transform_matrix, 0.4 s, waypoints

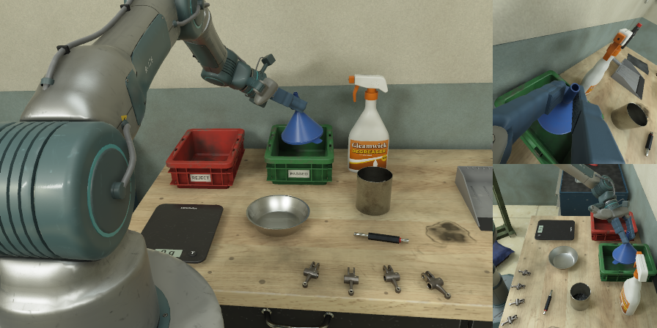R 747 449 194, 80 -25 -54, -27 -96 5, 17. Camera -25 -401 600, 51 74 -45, 80 -59 -6
matrix: 0.532 -0.267 0.804 0.747 -0.101 -0.962 -0.252 0.449 0.841 0.053 -0.539 0.194; gripper: 0.017

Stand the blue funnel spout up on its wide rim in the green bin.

matrix: 0.659 -0.239 0.713 0.758 -0.121 -0.969 -0.214 0.449 0.743 0.055 -0.667 0.168; gripper: 0.000
